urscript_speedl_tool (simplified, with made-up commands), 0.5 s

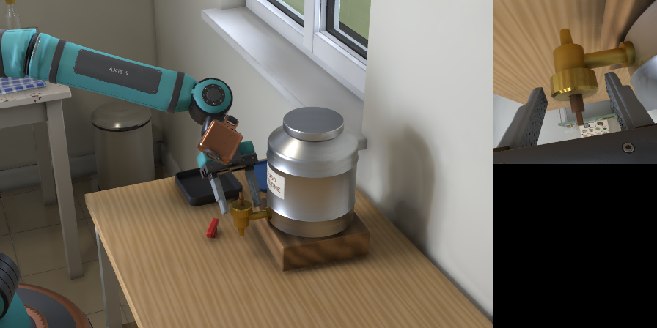R -17 879 1399, 28 71 -65, 92 0 39, 60. Camera 1843, 0 49 87, 100 1 0

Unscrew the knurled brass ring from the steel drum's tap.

speedl(in_tool([-0.002, -0.005, -0.003, -0.42, 0.00, -0.42]), a=5)
rq_move(181)
